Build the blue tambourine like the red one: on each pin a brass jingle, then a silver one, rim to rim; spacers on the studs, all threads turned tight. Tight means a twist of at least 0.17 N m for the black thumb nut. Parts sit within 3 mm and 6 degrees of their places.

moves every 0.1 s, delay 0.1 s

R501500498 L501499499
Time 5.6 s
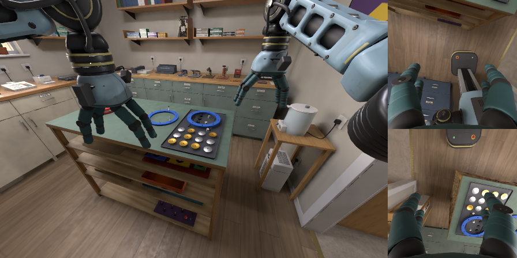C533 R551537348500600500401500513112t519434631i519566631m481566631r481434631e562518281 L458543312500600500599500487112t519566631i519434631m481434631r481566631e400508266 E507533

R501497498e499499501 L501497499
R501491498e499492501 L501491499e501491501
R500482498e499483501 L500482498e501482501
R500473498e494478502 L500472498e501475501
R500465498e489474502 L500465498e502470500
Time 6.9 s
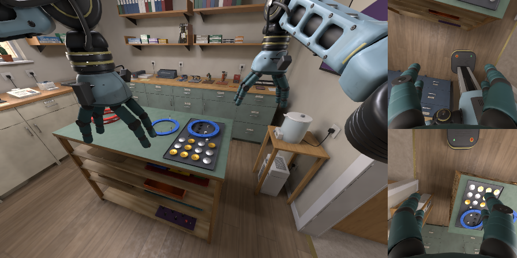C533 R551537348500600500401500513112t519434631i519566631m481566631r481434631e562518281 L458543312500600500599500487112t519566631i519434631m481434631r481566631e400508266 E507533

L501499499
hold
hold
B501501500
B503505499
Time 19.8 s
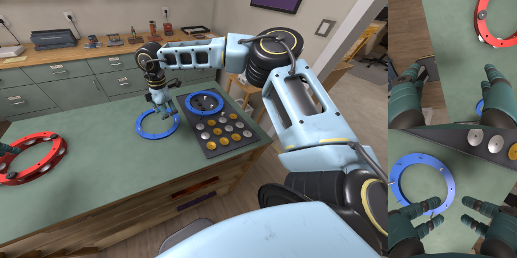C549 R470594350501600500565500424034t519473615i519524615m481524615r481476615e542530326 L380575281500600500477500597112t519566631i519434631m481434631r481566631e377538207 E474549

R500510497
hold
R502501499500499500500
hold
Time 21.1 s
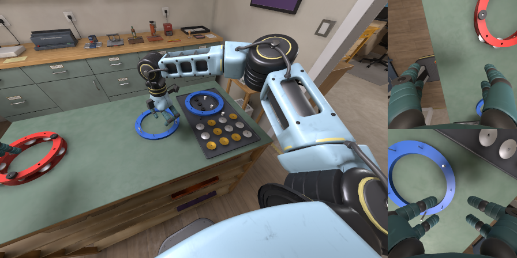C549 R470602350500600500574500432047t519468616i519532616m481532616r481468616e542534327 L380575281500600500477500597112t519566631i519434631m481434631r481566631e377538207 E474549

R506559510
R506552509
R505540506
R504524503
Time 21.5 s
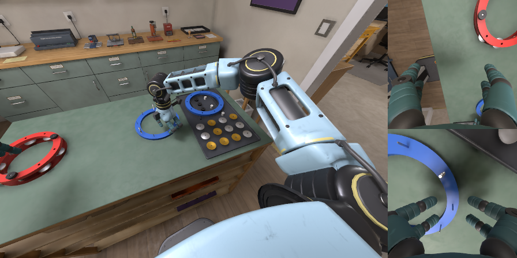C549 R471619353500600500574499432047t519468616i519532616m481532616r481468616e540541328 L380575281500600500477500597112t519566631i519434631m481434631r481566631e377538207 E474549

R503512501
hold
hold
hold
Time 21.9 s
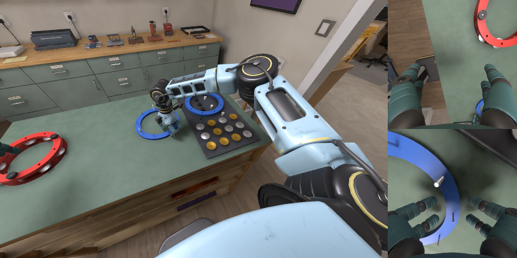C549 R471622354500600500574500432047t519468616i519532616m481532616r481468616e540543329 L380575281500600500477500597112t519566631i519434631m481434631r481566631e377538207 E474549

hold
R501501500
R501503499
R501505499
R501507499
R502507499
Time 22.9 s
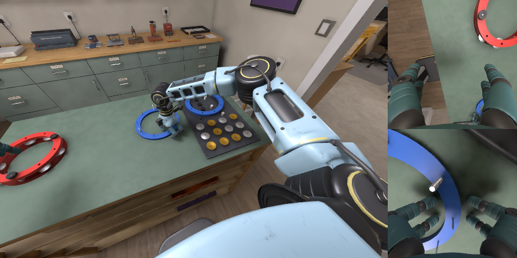C549 R472625354500600500574500432047t519468616i519532616m481532616r481468616e540545329 L380575281500600500477500597112t519566631i519434631m481434631r481566631e377538207 E474549

Rt500499500
R501499500
hold
hold
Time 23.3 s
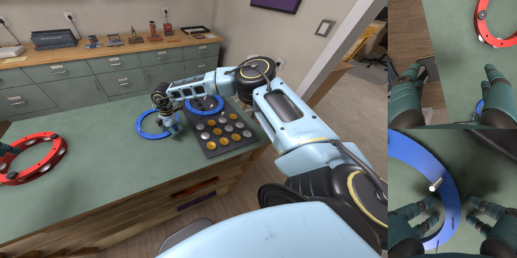C549 R471625354500600500574500432048t519468616i519532616m481532616r481468615e540544329 L380575282500600500477500597112t519566631i519434631m481434631r481566631e377538207 E474549

hold
R501500499
R501501499
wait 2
R501503499t500505496i500495496m500495496r500505496
hold
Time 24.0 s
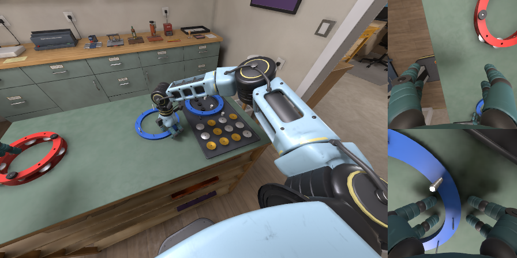C549 R471625354500600500574500432048t519468616i519532616m481532616r481468615e540545329 L380575281500600500477500597112t519566631i519434631m481434631r481566631e377538207 E474549

R501504500
R501503500t500503497i500497497m500497497r500503497
Rt500503497i500497497m500497497r500503497
Rm500497498r500503498
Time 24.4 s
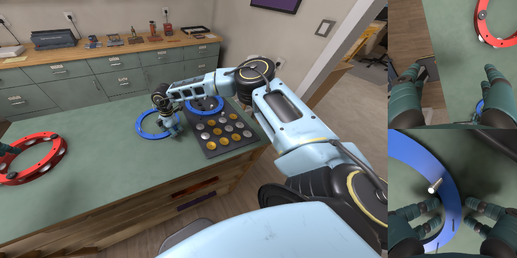C549 R471626354500600500574500432037t519474611i519527611m481527611r481473611e540545329 L380575281500600500477500597112t519566631i519434631m481434631r481566631e377538207 E474549

R501501499t500504499i500497499m500497499r500504499
Rt500505499i500496499m500496499r500504499
Rt500505500i500496500m500496500r500504500
Rt500505500i500495500m500495500r500505500
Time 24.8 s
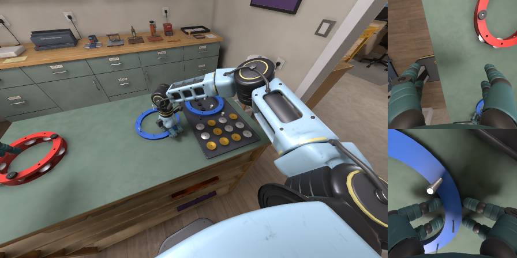C549 R471627354500600500574500432027t519479609i519523609m481523609r481478609e540545329 L380575281500600500477500597112t519566631i519434631m481434631r481566631e377538207 E474549

Rt500499500i500495500m500495500r500505500
Ri500495500m500499500r500505500
R501496497500502500500t500503499i500497498m500496498r500503498
R500493491500505500500t500509495i500490493m500490493r500510493
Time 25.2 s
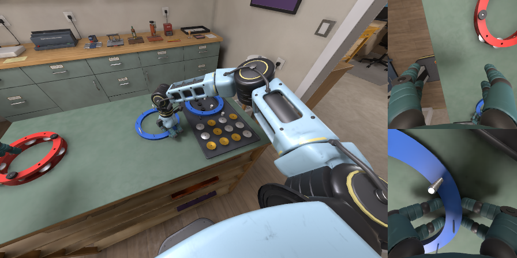C549 R471626354500600500573500432024t519479609i519519610m481521610r481480610e540545329 L380575281500600500477500597112t519566631i519434631m481434631r481566631e377538207 E474549

R500490473500513500500t500513492i500485488m500483488r500516488
R501489453500520500500t500510493i500486489m500485489r500515489
R501491439500526501500
R501494433500529501500t500510493i500485490m500485490r500516488
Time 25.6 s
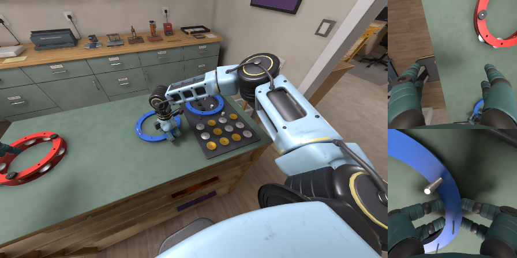C549 R471624345500600500564500423020t519482608i519518608m481519608r481482609e541543329 L380575281500600500477500597112t519566631i519434631m481434631r481566631e377538206 E474549

R500497432500530500500t500511493m500484490r500517488
R499499433499530500500
R498500435499530500500m500485490e484486494
R497502438499529500500
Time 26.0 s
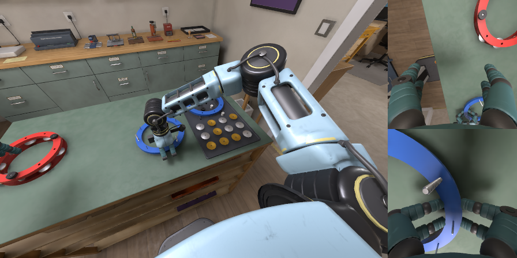C549 R470623322500600500532500405019t519482608i519517607m481518608r481482609e540537328 L380575281500600500477500597112t519566631i519434631m481434631r481566631e377538207 E474549

R497505451500524500500
R498508465500518500500
R498508481500512500500
R499507491499507501500
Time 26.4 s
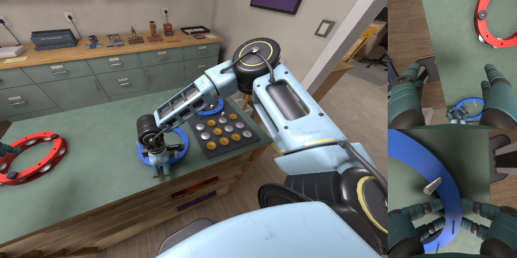C549 R469625310500600501512501401019t519482608i519518608m481519608r481482609e535535326 L380575282500600500477500597112t519566631i519434631m481434631r481566631e377538207 E474549

R500505496
hold
hold
R501500499
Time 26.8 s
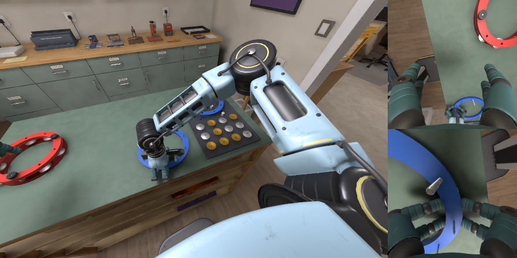C549 R468627308499600500507500400019t519482608i519518608m481519608r481482608e534535326 L380575282500600500477500597112t519566631i519434631m481434631r481566631e377538207 E474549

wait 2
R501498500t500505497i500492495m500491495r500509494
R501496500t500499500i500500499m500500499r500500501
R501493500t500498500i500502500m500502500r500498500
R501489499t500496500i500504500m500504500r500496500
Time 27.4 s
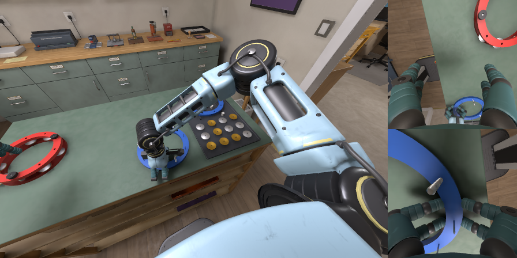C549 R468626308499600500507500400022t519481608i519519609m481521609r481481609e534535326 L380575282500600500477500597112t519566631i519434631m481434631r481566631e377538207 E474549

R501481499t500494501i500506501m500505501r500493500
R501472499t500494502i500506502m500505502r500493501
R502463500t500496502i500504501m500503501r500495501
R505459501500498500500r500498501
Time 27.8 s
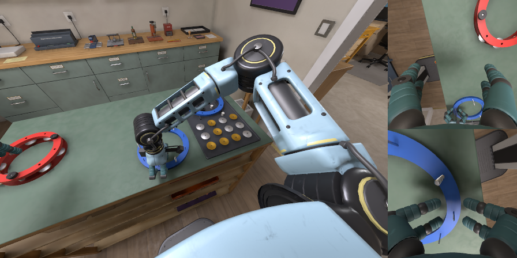C549 R468619308499600500507500400034t519475610i519525610m481526610r481474610e536532326 L380575282500600500477500597112t519566631i519434631m481434631r481566631e377538207 E474549

R520466509500484500500
R539478518500468499500
R555489525500454499500
R563496529500448500500
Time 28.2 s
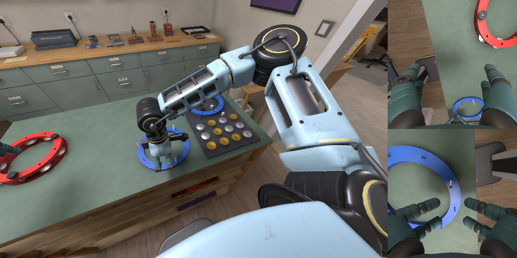C549 R477610313499600500532500405035t519474610i519526610m481526610r481474610e549529326 L380576282500600500477500597112t519566631i519434631m481434631r481566631e377538207 E474549

R565499530500446500500e569509496
R565500530501445500500
R565501529501445499500
R565502529501444499500
